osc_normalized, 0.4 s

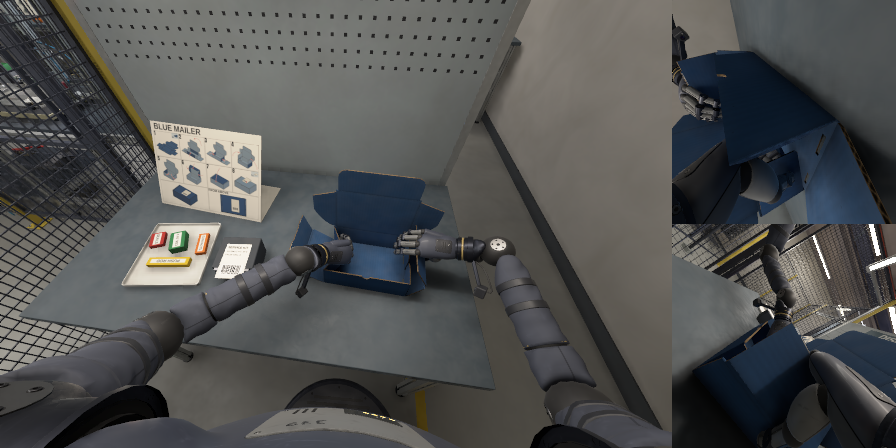R 515 -176 79, 39 44 -81, -8 89 45, 73, tips 19 -5 124, 20 83 125, 4 82 125, -12 80 122, -27 81 109. L 557 28 28, 82 6 -58, 5 98 17, 0, tips 16 -39 123, 18 -53 126, 3 -48 124, -12 -45 120, -28 -48 109. Base. Head 4 51. Camera 118 6 681, 63 5 -77, 8 -100 0

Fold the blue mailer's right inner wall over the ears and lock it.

[-0.012, -0.032, 0.047, 0.017, 0.030, -0.006, -0.10, 0.008, 0.029, -0.001, 0.000, -0.014, 0.000, 0.000, -0.008, 0.005, 0.000, 0.000, 0.000, 0.000, 0.000, 0.000, 0.000, 0.000, 0.000, 0.000, 0.000, 0.000, 1.00, 0.000, 0.000, 0.000, 0.000, 0.000, 0.000, 0.000, 0.000, 0.000, 0.000, 0.000, 0.000, 0.000, 0.000, 0.000, 0.000, 0.000, 0.002, 0.000, 0.000]
